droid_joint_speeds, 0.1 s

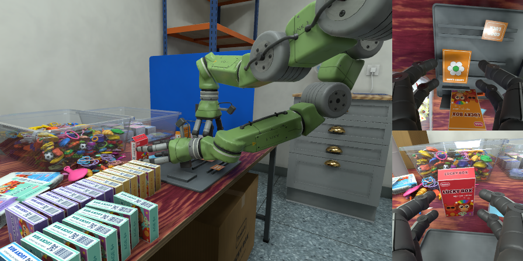R joints -45 8 3 63 75 41 5, 591 99 55, 97 14 -19, 14 -99 -4, 67, tips 18 -42 146, 18 42 147, -18 42 147, -18 -42 147. L joints -34 1 55 39 39 -118 -14, 475 -62 62, 0 0 -100, -4 100 0, 63, tips 19 40 147, 18 -39 147, -18 -39 147, -18 40 147. Torso joints 663. Base. Camera 98 622 269, 52 -83 -20, -85 -53 1

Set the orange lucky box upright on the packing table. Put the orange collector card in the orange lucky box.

[0.05, 0.05, -0.01, -0.05, -0.01, -0.05, 0.03, 0.46, 0.000, 0.000, 0.000, 0.000, 0.000, 0.000, 0.000, 0.000, 0.000, 0.000, 0.000, 0.000, -0.01, -0.04, -0.12, 0.06, -0.07, 0.14, -0.24, 0.50, 0.000, 0.000, 0.000, 0.000, 0.000, 0.000, 0.000, 0.000, 0.000, 0.000, 0.000, 0.000, 0.000, 0.000, 0.000, 0.00]
